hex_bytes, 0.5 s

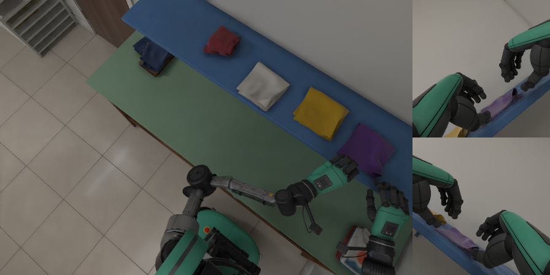R 503 731 44, 22 54 81, 14 -84 52, 25, tips 15 27 124, 21 67 126, 4 66 126, -12 67 121, -28 69 109. L 426 730 101, 73 53 42, -46 85 -26, 24, tips 15 -27 124, 21 -66 125, 4 -66 126, -12 -67 121, -27 -69 110. Base. Camera 1219, 0 96 27, 100 0 0

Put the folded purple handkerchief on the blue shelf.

86778F6CE82B7F87F7BE280080080080080080080080080080080080080080080086E8686C67C97FD7FFBEC800800800800800800800800800800800800800800800800800800
